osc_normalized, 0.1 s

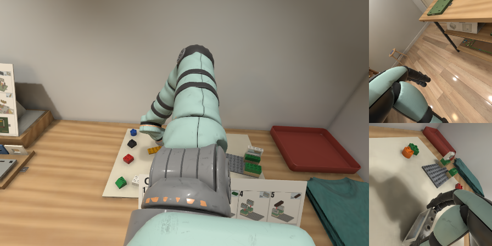R 83 -596 852, 0 0 -100, -100 -5 0, 62, tips 12 -1 104, 20 74 105, 5 73 105. L 306 152 921, -5 0 -100, -100 0 5, 81, tips 13 10 103, 18 -89 104, 3 -89 105. Base. Head -84 38. Camera 34 -89 1445, 4 -78 -62, -99 -11 7

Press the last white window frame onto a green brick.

[-0.118, 0.008, 0.067, 0.003, 0.000, -0.029, -0.11, 0.000, 0.039, -0.006, -0.006, -0.019, -0.006, 0.000, -0.015, -0.006, 0.000, 0.000, 0.000, 0.000, 0.000, 0.000, -1.00, 0.000, 0.000, 0.000, 0.000, 0.000, 0.000, 0.000, 0.000, 0.000, 0.000, 0.000, 0.000, 0.000, 0.000]
